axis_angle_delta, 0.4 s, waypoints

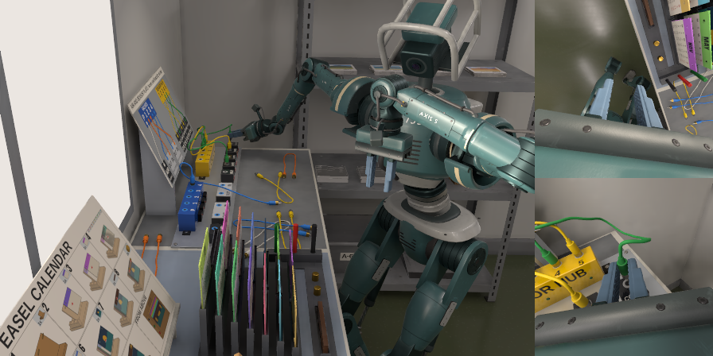R 124 -865 83, 55 -77 -32, -81 -58 2, 14. L 331 165 322, 0 1 -100, 34 -94 -1, 32. Base. Camera 1121 914 807, -50 -76 -41, -84 54 2

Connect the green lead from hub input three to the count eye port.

right position: 0.1 0.2 -0.8; rotation: 0.44 0.85 0.29 0.1; gripper: 0.7
left position: 0.0 0.0 0.0
